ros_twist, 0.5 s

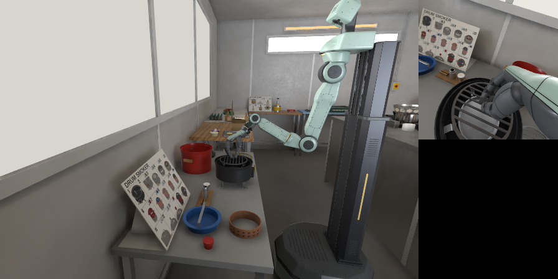R 593 79 176, -2 33 -94, 100 7 0, 6, tips 20 42 148, 31 67 150, 7 67 150, -14 51 67. Base. Camera 485 1312 597, 20 -95 -25, -98 -20 0

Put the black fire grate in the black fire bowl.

twist: {linear: {x: 0.000, y: 0.001, z: -0.107}, angular: {x: 0.00, y: -0.01, z: 0.01}}
gripper: {position: 0.000}
thumb: {thumb_x: 0.000, thumb_y: 0.000, thumb_z: 0.000}
index: {index_x: 0.000, index_y: 0.000, index_z: 0.000}
middle: {middle_x: 0.000, middle_y: 0.000, middle_z: 0.000}
ring: {ring_x: 0.000, ring_y: 0.000, ring_z: 0.000}
cmd_vel: {linear: {x: 0.000, y: 0.000}, angular: {z: 0.000}}
